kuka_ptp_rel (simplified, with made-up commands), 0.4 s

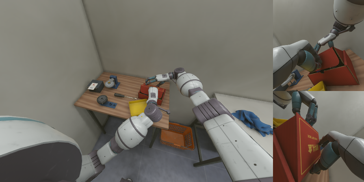R joints 76 3 -54 30 118 -85 -114, 795 134 101, -2 59 -81, -50 70 52, 103, tips 25 -3 154, 29 121 154, 6 120 154. L joints 18 10 -31 119 -50 -67 53, 658 102 126, 62 23 -75, -70 -25 -66, 0, tips 19 -49 153, 30 -62 153, 6 -64 154. Torso joints 541. Base. Head 22 46. Camera 138 30 681, 65 26 -72, 37 -93 0

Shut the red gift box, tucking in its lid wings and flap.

R: PTP_REL {A1 -0.75, A2 1.09, A3 -0.38, A4 3.16, A5 -0.55, A6 1.52, A7 1.66}
R: GRIP(103.4)
R: SET_thumb({thumb_x -2.6, thumb_y -1.6, thumb_z -0.1})
L: PTP_REL {A1 0.14, A2 2.09, A3 -0.99, A4 0.15, A5 0.84, A6 -0.25, A7 1.64}
L: SET_index({index_x 1.0, index_y -0.6, index_z 0.5})
